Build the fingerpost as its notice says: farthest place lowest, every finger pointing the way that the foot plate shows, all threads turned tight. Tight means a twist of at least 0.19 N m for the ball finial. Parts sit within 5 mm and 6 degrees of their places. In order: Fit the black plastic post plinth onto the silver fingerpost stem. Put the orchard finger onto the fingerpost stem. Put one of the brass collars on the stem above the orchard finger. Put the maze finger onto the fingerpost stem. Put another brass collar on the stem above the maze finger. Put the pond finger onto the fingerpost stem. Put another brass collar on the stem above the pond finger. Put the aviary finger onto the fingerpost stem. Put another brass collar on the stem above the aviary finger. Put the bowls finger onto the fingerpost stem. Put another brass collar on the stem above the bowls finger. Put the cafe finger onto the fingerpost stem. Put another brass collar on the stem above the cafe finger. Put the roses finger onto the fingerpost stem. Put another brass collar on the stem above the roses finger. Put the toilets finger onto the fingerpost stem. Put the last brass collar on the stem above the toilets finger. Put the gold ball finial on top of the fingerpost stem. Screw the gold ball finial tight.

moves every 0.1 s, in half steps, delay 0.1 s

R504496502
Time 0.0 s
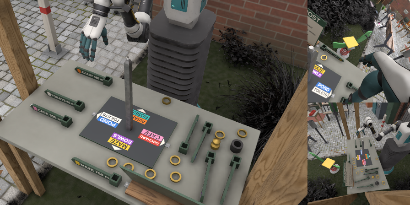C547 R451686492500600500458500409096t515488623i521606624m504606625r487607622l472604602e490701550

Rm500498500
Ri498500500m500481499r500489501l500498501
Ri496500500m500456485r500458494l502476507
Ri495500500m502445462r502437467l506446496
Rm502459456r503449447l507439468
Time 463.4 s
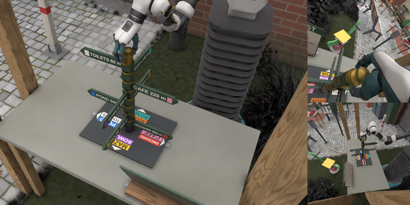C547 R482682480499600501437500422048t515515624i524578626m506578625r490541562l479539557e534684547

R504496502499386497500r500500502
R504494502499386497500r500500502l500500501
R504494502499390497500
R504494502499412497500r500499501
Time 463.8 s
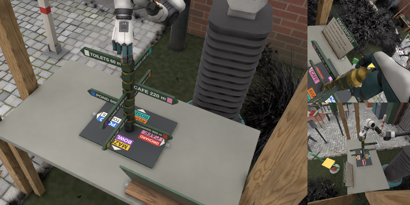C547 R482682480499600501521501402047t515516624i524578626m506578625r490541565l479539559e520674553

R504494502498434499500r500499501
R504496502500446500500
R504496502500450500500
R504496502500460500500
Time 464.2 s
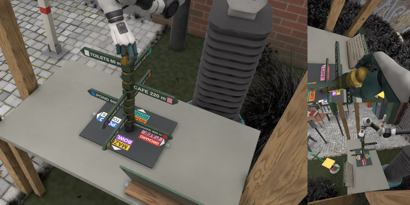C547 R481682480500600500559500419047t515516624i524578626m506578625r490540566l479539560e520659547

hold
R504496504499494502500
hold
R504496504500500500500
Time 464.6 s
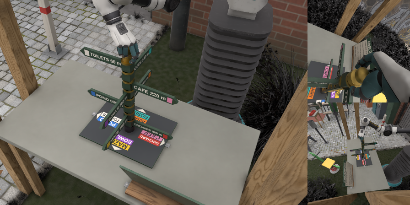C547 R481682480500600500567500425047t515516624i524578626m506578625r490540566l479539560e520654546

hold
hold
hold
hold
R504496504500502500500t500505500i500495500m500495500
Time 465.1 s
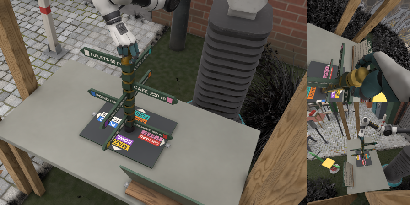C547 R482682480500600500567500425047t515516624i524578626m506578625r490540566l479539560e520654546

R504498504500506500500
R503498504500512500500t500505500i500495500m500495500
R504498502499520502500t500499500i500494500m500495500
R504496502499538502500t500499500i500497500m500495500
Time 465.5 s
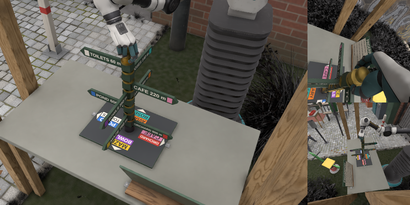C547 R481682480500600500562500422038t515520625i524573626m506573625r490540566l479539560e520656546

R505496503500556500500t501504499m500499499
R504496504500566500500t502514498i499496499m500497499r500500498l500500498
R504496504500580500500t503522495i498493498m500494497r500500497l501500497
R504496502500598500500t503522495i498490497m500491497
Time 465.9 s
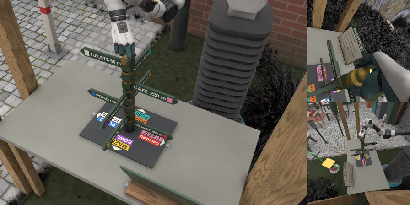C547 R481682480500600501519501402036t514521624i524572626m506572625r490540564l479539558e520674553

R504496500500610500500i498488497m500490497r500500497l501501497
R504496500500614500500r500500497
R504496500500614500500l500500498
R504496500500618500500r500500497l500500498
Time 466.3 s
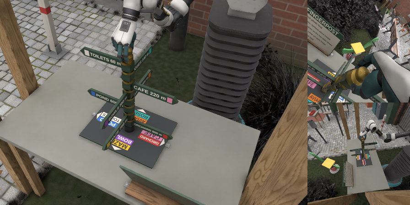C547 R482682480501600500445501417035t514522624i524572625m506571625r490540561l479540555e530684550

R504496500500618500500
R504496502502616501500r500501497l500501498
R502496501502614501500
R502496501502614501500
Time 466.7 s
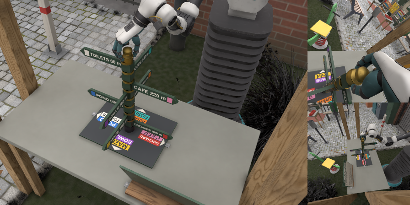C547 R482682480501600500402501483035t514521624i524571625m506571625r491541557l479540553e542680539

R502494501502602501500t504521495r499501499l500501499
R504494502502582501500
R504494502502568501500
R502494501500562500500t505521495r500501499l500501499
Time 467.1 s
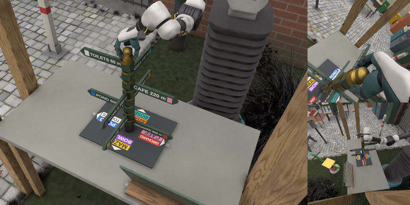C547 R482682480500600500409500542035t513521624i524571625m506571625r490542557l478541552e545665531

R501494503500544500500
R503494504
R503494504500506500500
hold
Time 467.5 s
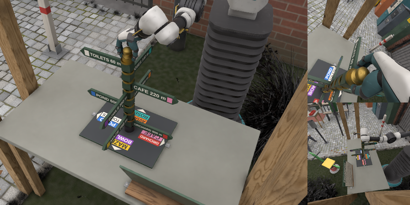C547 R482682480500600500419500559035t514521624i524571625m506571625r490542556l478542551e545656530

hold
R502494501499496502500t505520495i499490498r500501500
R502494501499484502500t502510498i499495499m500496499
R504494502500468500500t500499500i500501500m500501500r500499500
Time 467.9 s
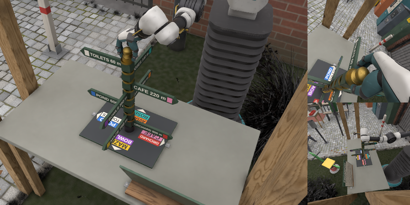C547 R482682480500600500418500557035t515521624i524572625m506571625r490543556l478542551e545658530

R502494501500448500500t499498500i500502500m500502500r500499500
R502496501500432500500t499496500i500504500m500505500
R504498502500422500500t499495500i500505500m500505500r500499502l500499502
R504496504500408500500t500496500m500505500r500499503l500499503
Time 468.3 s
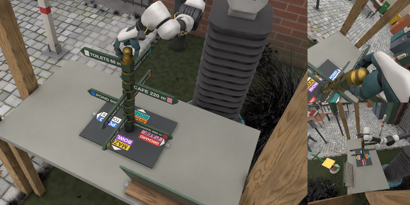C547 R482682480500600500402500518044t514517624i524576625m506576625r490542556l478542551e545673534

R504496504500394500500t501499500m500502500r500499507l501498506
R503496504500388500500r500499506l501499503
R504496502500386500500l501498504
R504496502500386500500r500500502
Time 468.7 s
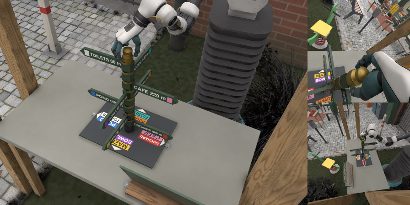C547 R482682480500600500416500445047t515516624i524578625m506578625r490540563l479540556e537684544

R504496502500384500500r500500502l500499503
R504496502498386499500r500500502
R504494502499386497500
R504494502499386497500
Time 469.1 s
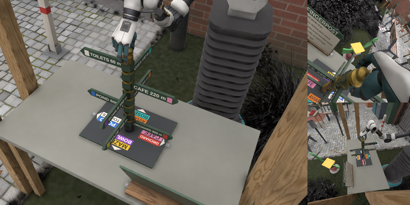C547 R482682480499600501482501402047t515516624i524578625m506578625r490540566l478539559e524681554

R502494501499390497500
R504496502499410497500
R504496502498432499500
R504496502500446500500
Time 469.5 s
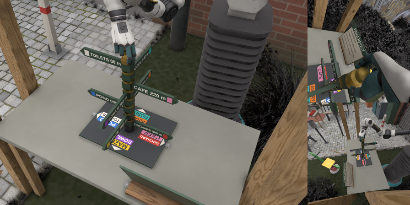C547 R482682480500600500545500410047t515516624i524578625m506578625r490540566l478539559e519667551

R504494502500450500500
R505494503500460500500
hold
hold
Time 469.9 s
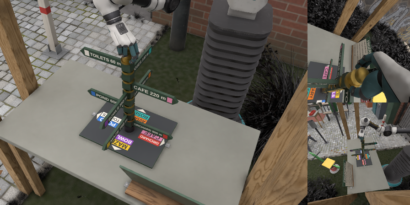C547 R482682480500600500567500425047t515516624i524578625m506578625r490540566l478539559e520654546

hold
Rt500505500i500495500m500495500
R503498504500506500500
R503498504500512500500t500505500i500495500m500495500
R504498504499520502500t500504500i500495500m500495500
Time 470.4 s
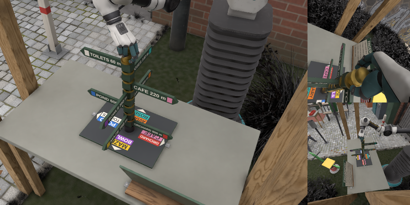C547 R482682480500600500565500424040t515519624i524574625m506574625r490540566l478539559e520656546

R505496503499538502500t500499500i499500500m500498500
R504498502500556500500t501506499i499496499m500497499
R503498504500566500500t502515497i499493499m500494498r500500497l501501498
R503496504500580500500t503521495i499491498m500491497
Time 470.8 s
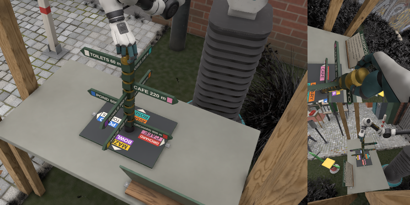C547 R482682480500600500539500408038t514520624i524572625m506573625r490540566l478539559e520670552

R505496503500598500500i499491498m499490497r500500497l501501497
R505496503500612500500t502512498i499493499m499492498r500500497
R504496502500616500500r500500497l500500498
R504496502500616500500t502514497i499492498m500491497r500500497l500500498
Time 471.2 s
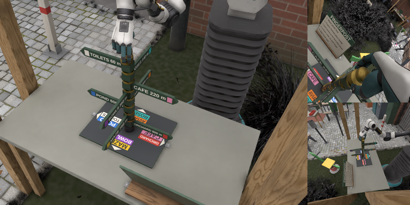C547 R482682480500600500472500404036t514522624i524573625m506573625r490540562l479540556e526683553

R504496502500616500500t503517496i499491498m500490497r500500497l500500498
R504496502502616501500t503518496i499491498l500501498
R504496502502618501500r500501498l500501498
R504496502502616501500l500501498
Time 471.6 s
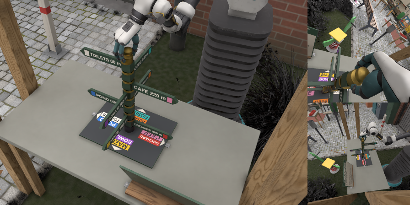C547 R482682480500600500411500454035t514522624i524572625m506572625r490540559l479540553e540682542

R504496502502614501500
R504496502502600501500t504518496r499501499l500501498
R504494502502582501500t504512498i498494499m500494498
R504494502500568500500r499501499
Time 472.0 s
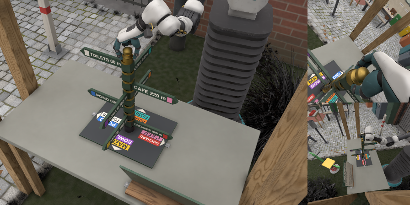C547 R482682480500600500403500526035t513522624i524572625m506572625r490541557l478542551e545669533

R504496502500562500500r500501499
R504496502499544502500t505512498
R504494502499520502500
Rt505514497m500493498r500501500
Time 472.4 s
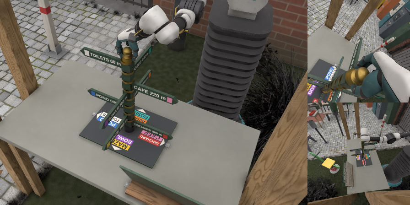C547 R482682480500600500419500558035t513522624i524572625m506572625r490542556l478542551e545657530

Rt505516496i499492498m500492497
Rt506518496i499491498m500491497
R504496502500496500500t504512498i499494499m500494498
R504494502500482500500t501503500i500499500m500499500
R504494502500464500500t500498500i500502500m500502500
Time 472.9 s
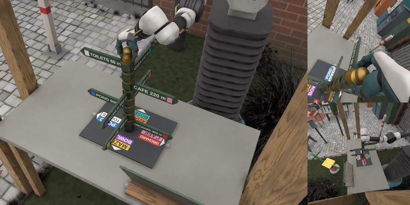C547 R482682480500600500418500557035t514522624i524572625m506572625r490543556l478542550e545659530

R504496502500442500500t499496500i500504500m500504500
R504496502500428500500t499495500i500505500m500505500
R503496504500418500500i500503500
R503496504500404500500t500498500m500502500r500499502l500499501
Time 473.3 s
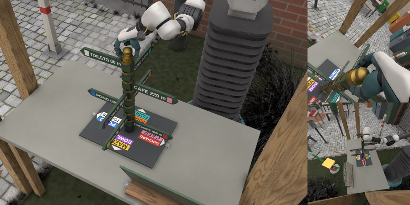C547 R482682480500600500402500520045t514517624i524577625m506577625r490543556l478542550e544674535

R503496504500392500500t501499500r500497504l501498505
R503496504500386500500r500498506l500499504
R504496502500386500500r500500504l501498504
R504496502500386500500t501500500r500500503l500499504
